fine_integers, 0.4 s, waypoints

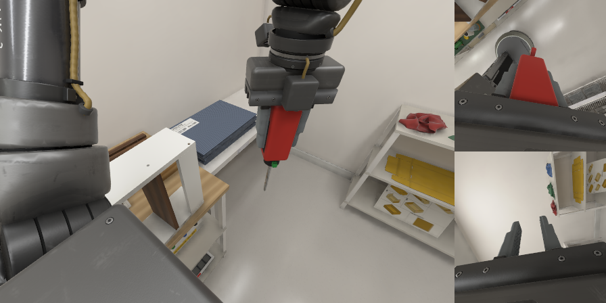R 246 -611 320, 99 -15 0, 0 0 -100, 32. L 361 139 501, 1 1 -100, 67 -74 0, 42. Base. Head 38 42. Camera 115 51 696, 59 46 -67, 61 -79 0
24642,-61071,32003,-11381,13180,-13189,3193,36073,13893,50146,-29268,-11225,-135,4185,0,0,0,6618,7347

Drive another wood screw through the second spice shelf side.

24937,-60986,31986,-11385,13188,-13193,3193,36150,13992,50131,-29274,-11229,-121,3212,1993,-14,-55,6615,7347
